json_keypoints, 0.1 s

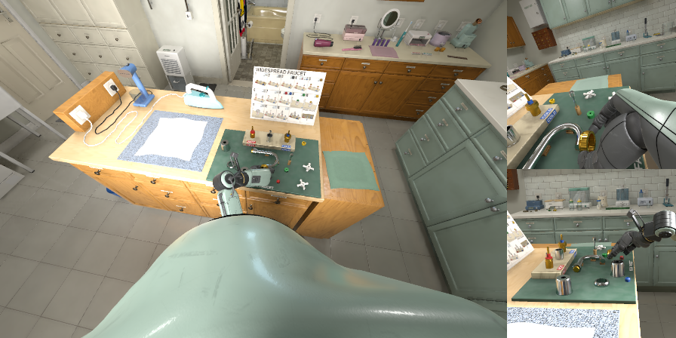R 552 -149 65, 69 -31 -66, -41 -91 0, 18, tips 20 32 149, 20 83 150, 8 54 76, -13 51 67. Camera 99 -13 762, 55 -10 -83, -18 -98 0
{"arm": {"points": [469.3, -112.2, 144.0, 559.5, -131.5, 64.9, 544.1, -166.3, 65.0], "thumb": [19.6, 31.5, 148.5], "index": [19.8, 83.3, 149.6], "middle": [8.1, 54.3, 76.0], "ring": [-13.3, 50.6, 67.4]}}

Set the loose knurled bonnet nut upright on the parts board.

{"arm": {"points": [446.4, -107.7, 117.8, 540.4, -138.5, 48.9, 530.7, -159.4, 48.9], "thumb": [20.5, 43.3, 146.1], "index": [21.7, 71.7, 147.0], "middle": [8.1, 54.4, 76.0], "ring": [-13.3, 50.7, 67.3]}}
